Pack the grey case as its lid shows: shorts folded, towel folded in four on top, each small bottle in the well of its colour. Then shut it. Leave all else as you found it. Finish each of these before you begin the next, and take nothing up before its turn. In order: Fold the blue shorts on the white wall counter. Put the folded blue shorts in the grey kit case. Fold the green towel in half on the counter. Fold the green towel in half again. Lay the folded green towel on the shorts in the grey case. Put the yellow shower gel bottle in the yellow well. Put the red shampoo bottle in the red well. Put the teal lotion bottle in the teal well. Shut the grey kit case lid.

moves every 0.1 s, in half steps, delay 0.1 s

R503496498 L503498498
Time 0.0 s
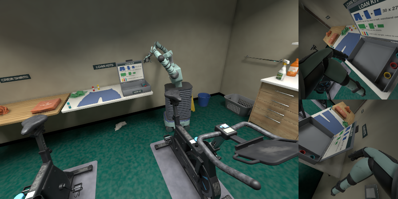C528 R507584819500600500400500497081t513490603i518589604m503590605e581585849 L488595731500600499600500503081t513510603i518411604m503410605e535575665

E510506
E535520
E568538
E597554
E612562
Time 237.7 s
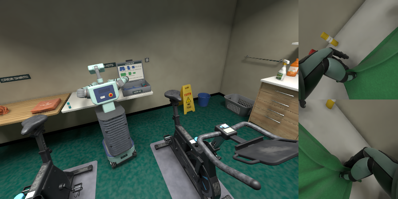C528 R318705754500600500471500596005t512524606i518542606m503542606e399650718 L270705741501600500529500404024t513474605i518413605m503461605e254659647

Rt505540479i497478487m502486491 Lt500495500
Rt505539480 Lt500495500
Lt500494499
Lt500493499
Ri497477487 Lt500492499
Rm502485492 Lt500492497i499503501m501504498
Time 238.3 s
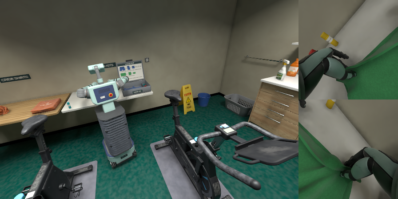C528 R318705754500600500471500596002t512527605i518543606m503542606e399650718 L270705741501600500529500404022t513471605i518413605m503459606e254659647

Lt502479491i499513503m501510495
Rm502485491 Lt504468483i499523503m502514492
Lt504467481i499523502m501516491
Lt502473483i500515500m500516490
Lt500484489
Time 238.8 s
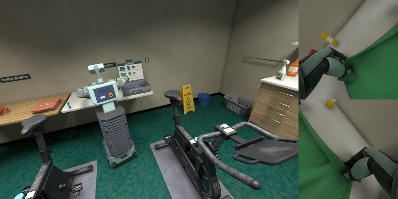C528 R318705754500600500471500596002t512527605i518543606m503541607e399650718 L270705741501600500529500404000t517453599i517434608m503461606e254659647

Lt499488492m501509494
Lt498483492i500514495m501508495
Lt498480491
hold
hold
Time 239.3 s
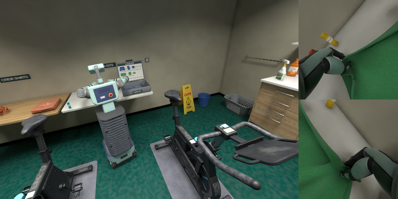C528 R318705754500600500471500596002t512527605i518543606m503541607e399650718 L270705741501600500529500404000t520445597i517435607m504467602e254659647

hold
hold
hold
Lt498487490
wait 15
R500488494 L501488492
R503478488 L501478486
R504468484498498499500 L504466480498500499500e486482497
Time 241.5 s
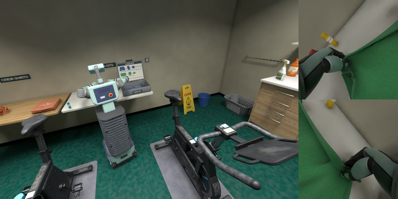C528 R319704754500600500470500596002t512527605i518543606m503541607e399649718 L270704740500600500529500404000t520441596i517432606m504468601e253659646

R506460481496498499500 L506458474496500499500
R506458481496498499500 L506454474
R506458481496498499500 L506454474496500499500
R506458481496498499500 L506456474
R506458479496498499500 L506456474496500499500
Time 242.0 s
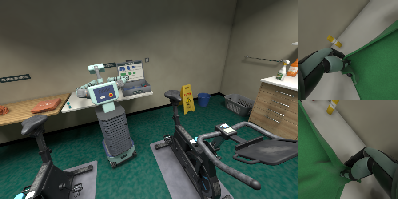C528 R320695750501600497469503595002t512527605i518543606m503541607e402644718 L271694735501600498529498404000t520441596i517432606m504468601e248654644

R505460476496498499500 L507456473496500499500
R505460476496498499500 L507456471496500499500
R506462474496498499500 L507458471496500499500
R508462473496498499500 L507458471494500498500
R509460471496496499500 L508458469
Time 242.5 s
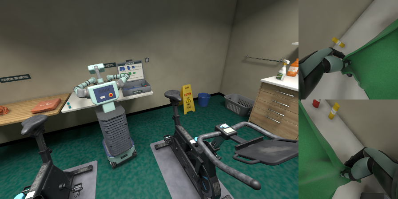C528 R322685744502600494467506594002t513527605i518543606m503541607e404637718 L273683728502600495529495404000t520441596i517432606m504468601e243648642

R507462471496496499500 L509458467496502500500
R508462469496498499500 L510458465496502500500
R511464468496498499500 L510460465494502498500
R509466467496496499500 L510460465
R509466467497496497500 L512462464496502499500
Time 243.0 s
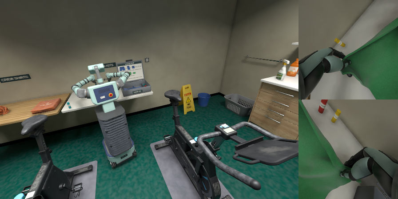C528 R324675736503600492465509593002t513527605i518543606m503541606e407631717 L276672719503600491527491404000t520441596i517432606m504469601e240641639

R510468465494496498500 L510466463494502498500
R510472463 L510468463
R510478463496498499500t505539480 L511474461496500499500
R510480463495496496500 L512478459494502498500
R511484461493496495500 L512480459492502499500
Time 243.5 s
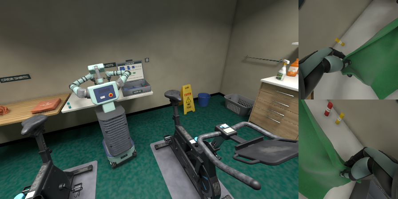C528 R327668726505599489462512592002t513527605i518543606m503541606e409625716 L279664709504599488526488404000t520441596i517432606m504469601e236635635

R511486461493494497500 L513482458492502499500
R512486459493494497500 L513482456491502496500
R513486458491494494500 L514484454491502496500
R513488456491494494500 L514486454490502498500
R511490455491494496500 L514488454490502498500
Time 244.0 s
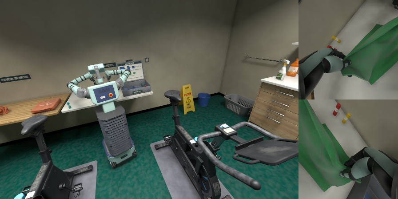C528 R330664716509598482458520589002t513527605i518543606m503541606e411621714 L283660697505598481524480405000t520441596i517432606m504469601e234628631

R513492456491496496500 L515490452491502496500
R513492456491496496500 L515490452491500496500
R513494456491494494500 L514492454490500498500
R513498458491494494500 L513496456490502498500
R511504457491496494500 L513506458491502496500i500516497
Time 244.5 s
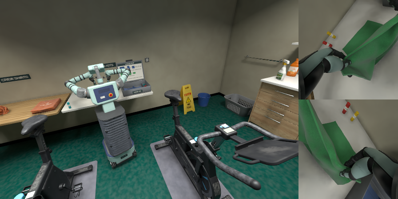C528 R334663703514596475454528584002t513527606i518543606m503541606e412618713 L286658684506596473522472407000t520441596i517432606m504469601e232622627

R512512459490496494500 L512512459489500496500
R512518459490496494500 L513518458488500497500e495508496
R511520461489496496500 L514520460488500497500e496510499
R509516467491498496500t504539479 L511516468490500498500e496508499
R507510477495498496500 L507510477492500499500
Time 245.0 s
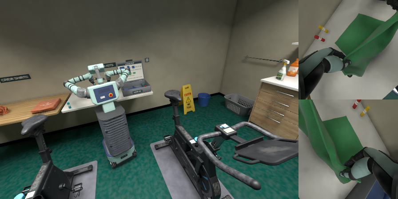C528 R337667692519593468453538580002t513527606i518543606m503541606e411618713 L290662673509593463521462410000t520441596i517432606m504469601e230622625

R503504486 L503504486496500499500
R502500494498500499500
hold
hold
hold
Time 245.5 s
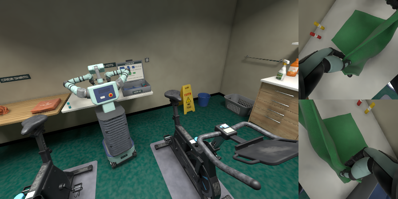C528 R338669689521591465453541578002t513527606i518543606m503541606e410618714 L291664669509591460520459411000t520441596i517432606m504469601e229622624

hold
hold
R498494506500502500500 L498494506
R495490513 L494488515502498501500
R494486521500504500500 L492484527
R493482527500506500500 L489480534504498501500
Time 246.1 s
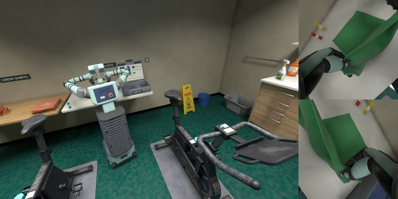C528 R337668691521591465454541579002t513527606i518543606m503541606e410618713 L290663672509592461521460411000t520441596i517432606m504469601e230622625

R493482529500506500500 L488480536
R491484529502506501500 L488482536504500500500
R490490530502506501500 L488488536504498500500
R491496533500504500500 L488494536504498501500
R490500535500504500500 L487498538
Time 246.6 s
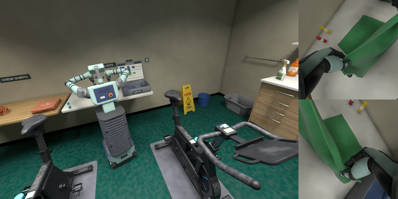C528 R335665701519591464459541581002t513527606i518543606m503541606e410618713 L286659683509593463522462410000t520441596i517432606m504469601e232622628

R490502537502504501500 L486502540e511526522
R490504537502504501500 L486506540504498501500e511528522
R488508536500504500500 L487508538
R488510536500504500500 L487508538504498500500
R489510539502504501500 L487508538
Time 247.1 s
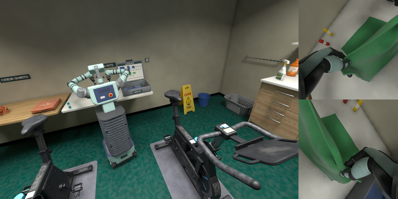C528 R332667712517591462462541583002t513527605i518543606m503541606e408620715 L283661695509593465523463410000t520441596i517432606m504469601e236626633

R490512537502504501500 L488510536504500501500
R491512533 L489512534504500501500
R492512531500504500500 L489512532504498501500
R491514529 L489514532
R491518529502504501500 L490518530504500501500
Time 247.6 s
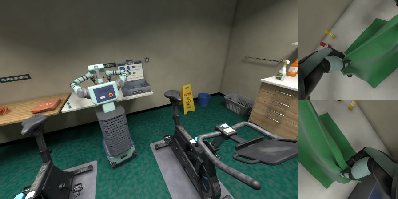C528 R329671722516591462465542584002t513527605i518542605m503541606e406624716 L280665706509594467524465409000t520441596i517432606m504469601e239630638

R491520529502504501500 L488522530
R492522527500504500500 L489526528
R492524525 L489528528504500500500
R493526523500504500500 L490530526
R493528523 L490530524
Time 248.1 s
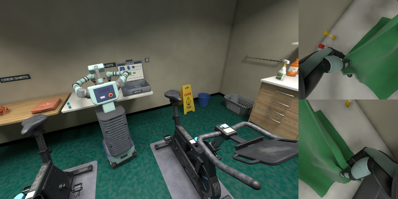C528 R326678730515591461468542585001t513527605i518542605m503541606e403629718 L277673715509594468524467409000t520441596i517432606m504469601e243636642

R494528521500504500500 L490532524504500501500
R494526521500504500500 L493532523
R493526519 L492532520
R495528517500502500500 L493532519
R495528517500504500500 L493532517
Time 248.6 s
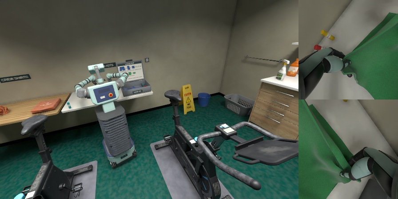C528 R325687737514590459470543585001t513527605i518542605m503541606e399634719 L274683722508595469524468408000t520441596i517432606m504469601e247643645

R494528515 L493534517
R495528513 L494536515
R495530513500502500500 L494536515
R495530513 L496536516
R495528513500502500500 L494536515
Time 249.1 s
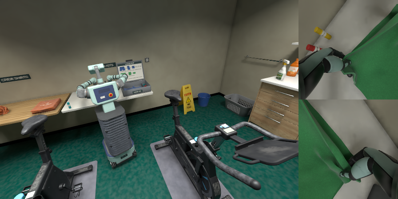C528 R323696742514590458473544586001t513527605i518542605m503541606e396640719 L273694728508595469524468408000t520441596i517432606m504469601e252648648

R496522509500502500500 L496528511502498501500
R497514507 L498518506
R499506502 L498506499
hold
L500496496
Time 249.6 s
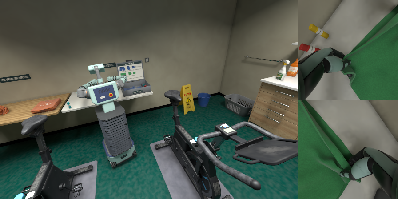C528 R322701745513590458473544586001t513527605i518542605m503541606e394644719 L272700731508595470525469408000t520441596i517432606m504469601e256651650

hold
hold
Rt505538481i497478488 L499498497t497488491m500503498
R498496499t503525490i499490495m500497497 Lt495502501i500510499m499492503
Rt500497499i500515501m500518500 L501496498t493529509i501500500m499471506
Rt500477499i500530501m500532499 L500496500t493552509i501493500m499456505
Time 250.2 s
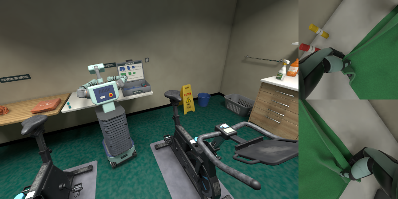C528 R322701745513590458473544586003t513528605i519543606m503543606e394644719 L272700731508595470525469408000t520442597i517432606m504466602e256651650

R501494498t500473499i499531499m501528499 Lt494550506i501491499m500465501
Ri499521498 L499498497t497535499i500492499m501477497
Rt500491499i499508498m500508499 L499498497t499516498i500496500m501484497
Rt500498500i500502500m500503500 L499498497t499506499m501487498
R500496500 L498498499i500501500m501495500
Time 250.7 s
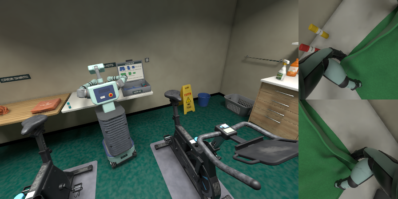C528 R322701745513590458473544586060t513503604i517576605m503575605e394644719 L272700732508595470525469408064t513497604i518422605m504420604e257651650

Li500502500m500504501
Li500502500m499507502
R499496497 L499496497m499506501
L498498499i500501500
hold
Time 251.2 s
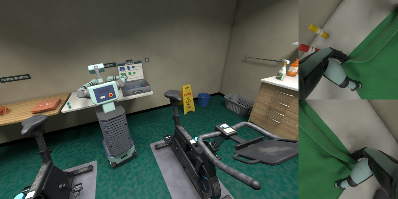C528 R322701745513590458473544586060t513503605i518576605m503576605e394644719 L271701733508595470525469408062t512498604i518424605m503423605e258651651

R500496500 L501498498
hold
hold
hold
hold
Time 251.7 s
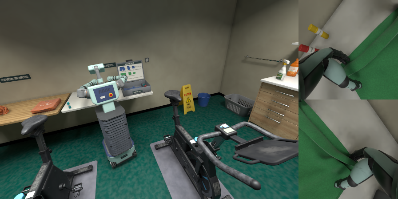C528 R322701746513590458473544586060t513503605i518576605m503576605e394644719 L271701733508595470525469408061t512498604i518424605m503424605e259651651

hold
hold
L500496494
hold
hold
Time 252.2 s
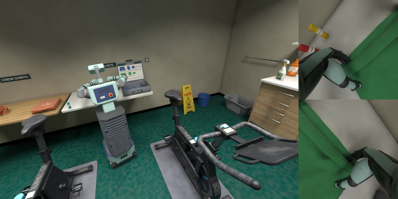C528 R322701746513590458473544586060t513503605i518576605m503576605e394644719 L271701733508595470525469408061t512498604i518424605m503424605e259651651

hold
R498490499504500501500 L500490500504502501500
R496482505507498503500 L499484504506502500500
R496476509514496503500 L497476507510502502500
R494472510516496504500 L496472511512502503500
R494474510513498505500 L496476509510500502500
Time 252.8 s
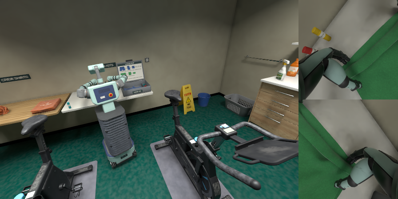C528 R321698748512592464471538588060t513503605i518576605m503576605e395643719 L271698735507596474524473407061t512498604i518424605m503424605e258650651

R497482507509498504500 L498482506507500503500
R499490502506498502500 L499488502
hold
R499496497
hold
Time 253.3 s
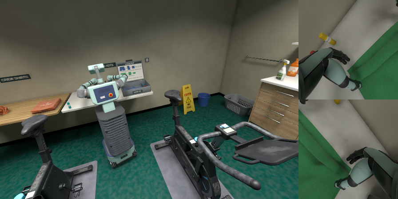C528 R321695750510595471469531590060t513503605i518576605m503576605e396641719 L270695737505598479524479405061t512498604i518424605m503424605e258649651

R500496496t500502500i500498500m500497500 Lt500496500i500503500m500503500
R499496491504498501500t500508500i500492500m500492500 L503496493504502500500t500491500i500509500m500509500
R499494487506496502500t500511500i500489500m500488500 L507496488506504500500t500487500i500512500m500512500
R498492482509496504500t500511500i500489500m500488500 L511494483507504503500t500488500i500512500m500512500
R497494480513494505500t500510500i500488500m500488500 L514494480510504502500t500489500i500512500m500512500
R496494477513494505500t500510500i500495500m500495500 L517494479510506502500t500491500i500505500m500504500
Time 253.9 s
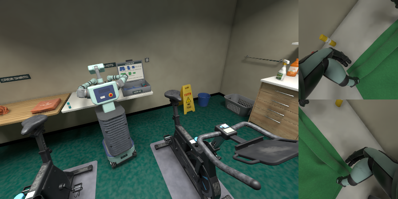C528 R320695748509596475466526590039t513513605i518565606m503564605e398641719 L272695736504599483522483404038t512486604i518436605m503436605e254650648

R496494477513492505500t500503500i500494500m500495500 L515494478510506502500t500498500i500505500m500505500
R498494478513492505500t500504500 L514494480510506502500t500497500
R498494478513494505500t500503499i500496499m500498499 L515496478510506502500t501498499i500503499m500501500
R499498476513494505500t500511497i500493498m500496498 L516500476508506501500t501488497i499508498m500503499
R500502474511494504500t500502500i500499500m500499500 L514502475506506500500t500499500i500501500m500501500
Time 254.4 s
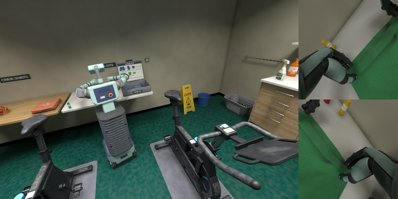C528 R319694743505599489459512590022t513521605i518556605m504556605e402641719 L276694731501600494517494402022t513478604i518444605m503443605e246653643

R501508475511494504500t500505499i500497500m500498500 L514508475506506500500t500494499i500504499m500503499
R501514475510494506500t500497501i500503501m500502501 L514514475508506501500t500504502i500496501m500500501
R501518477510494506500t500497501 L513518477507506498500t500504501
R501520481509494504500 L512518481506506500500
R501522487506496502500 L507522488504504500500
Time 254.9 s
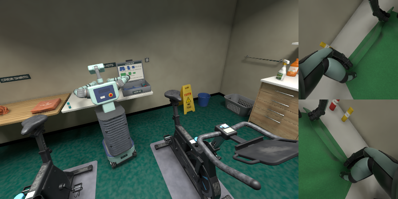C528 R319698737500600500453500588017t513525604i518554605m503555605e405645718 L280698725500600501511501401017t513475604i517446605m503445605e242657638

R499522491504498501500 L505522493503502499500
R500518496 L502518494
R501514498 L501512496
R499506497 L501506498
hold
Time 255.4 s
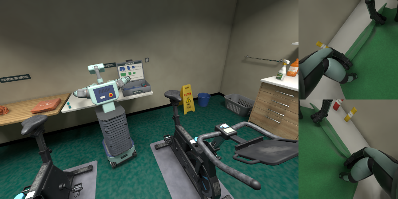C528 R319704735499600503452496587020t513523605i518555605m503556605e406649717 L281703724500600503509503400020t513477604i517444605m503445606e241662636

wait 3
R501496498
hold
hold
R501500496t500498500i500502500m500501500 L500500500t500501500i500498500m500498500
R501502498 L500504500
R499506497m500501500 L499506497
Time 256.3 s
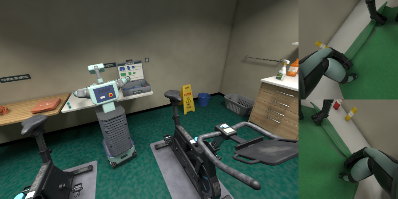C528 R319704735499600503452496587021t513522605i518556605m503556605e406649717 L281704724500600503509503400021t513477604i517443605m503444606e242662636

R499508497 L500508496t500501500
R501506498 L500506496
R501504498 L501504498
hold
Li500501500
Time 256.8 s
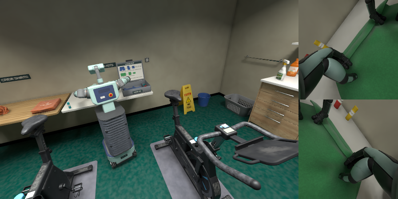C528 R319706735499600503452496587023t513522605i518557605m503557605e405650717 L281706724500600503509503400022t513477604i517442605m503443605e242663636

R499502497
Rm500501500 Lt500502500
R501500498t500497500i500502500m500503500 Lt500505501i501497500m500497500
R498500499502500501500t500490500i500509500m500510500 L498500499504500501500t500512500i501491500m500490499
R497500501505500504500t500482500i500516500m500517500 L497498501506502500500t500520500i501483500m500482499
R497498503t501475499i500523499m500524499 L497498503t500527499i500476499m501476499
R497498503500500500500t501469497i500527497m500527497 L497500503500500500500t501532497i500473497m501475498
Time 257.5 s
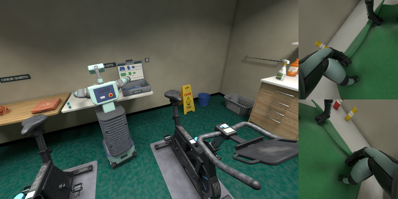C528 R319706736497600505452494587040t512515604i518568606m503568605e405651717 L281706725500600506508506401045t513488604i518431606m503430605e242664636

R497500503t502465494i500528494m500530496 L499500504t501532492i499479496m500479498
R499500504t501470491i500522492m500515499 L499500504t500526490i499493500m500491501
R499500504t499481491i500502500m500500502 L500498504500500500500t498515492m499498502
R499498504500500500500t498489493i500492504m500493503 L500496504t499506496m500503502
R499496502t498495496i500492504m500494502 L501496503500500500500t499493504
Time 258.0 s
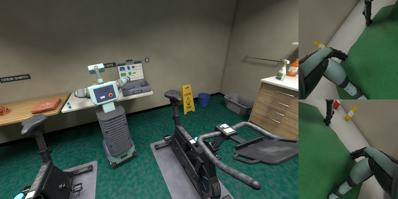C528 R318707738497600505452495588081t515476597i518596601m503594604e405651717 L280707726500600505509505400081t514526596i517410603m504409605e243664637

R497494501t498508505 L499496502t499486507
R497496503t501514508i500498501 L499498504t499486507m500501500
R496498505499500497500t501514507 L499498504498500499500t500490504
R497498503t500510504 L499498504t500493503
R497498503t499507503 L499498504t500494502
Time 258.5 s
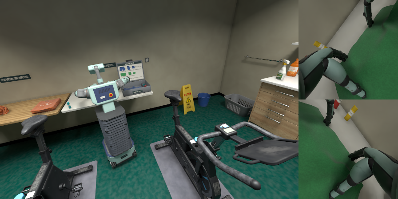C528 R317706739498600504452496588081t514485602i518590604m503590605e404651718 L280706728500600504509504400081t513513602i517410604m504411605e244663638

R497498503t498506502 L500498504
R497498503 L500500504
R499500504t499505501 L499500504t500497501
R498500506t500504501 L499500504m500499500
R496500505 L500500506
